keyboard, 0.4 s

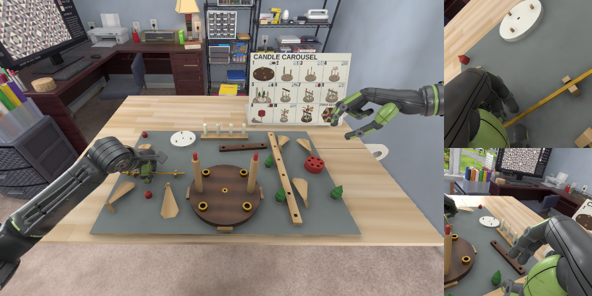R 285 263 364, -55 84 -2, -59 -37 72, 27, tips 15 26 124, 24 68 125, 7 68 126, -10 40 66, -22 39 59. L -229 486 408, 0 100 1, 0 1 -100, 7, tips 17 -31 106, 18 -62 108, 6 -43 74, -10 -40 66, -21 -39 59. Base. Head 0 42. Camera 502, 0 67 74, 100 0 0

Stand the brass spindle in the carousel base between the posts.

R> x1 L> x7 thumb 0 -5 0 index 1 7 0
